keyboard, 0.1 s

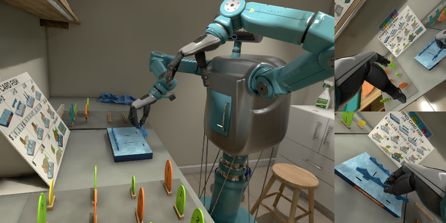R -94 313 848, -6 100 -2, -94 -6 -35, 0, tips 15 39 125, 24 52 126, 6 55 125. L 69 82 616, 0 100 0, 95 0 30, 96, tips 15 12 123, 21 -106 124, 4 -106 125. Base. Camera 399, 3 28 96, 100 -9 0

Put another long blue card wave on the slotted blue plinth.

R> d1 f7 s3
